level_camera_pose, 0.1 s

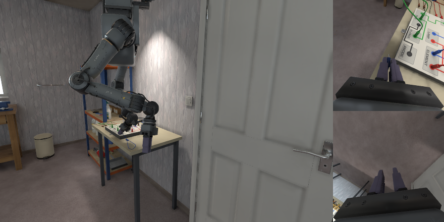R -93 358 771, -7 95 -31, 24 32 92, 25. L -388 475 1360, -59 71 39, 55 0 84, 11. Base. Camera 1355, 0 20 98, 100 -2 0
R477589443493595469524532592025 L403619590441571539555500584011 B500500500

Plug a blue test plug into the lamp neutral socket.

L395611596452580535558500582000
